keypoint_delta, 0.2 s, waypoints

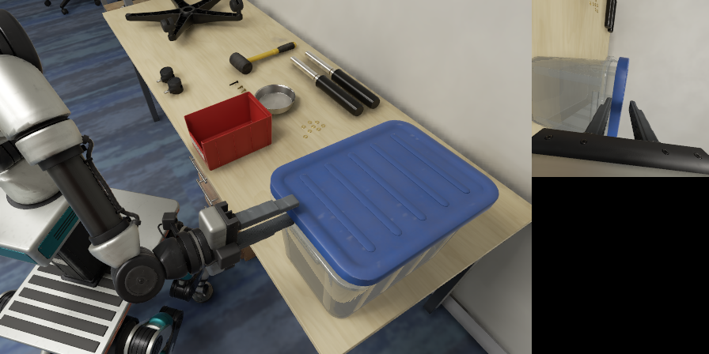R 17 525 369, 84 18 51, 16 -98 9, 40. Camera 808, -3 76 65, 100 4 0

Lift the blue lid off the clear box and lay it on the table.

R556520466512458507495465497
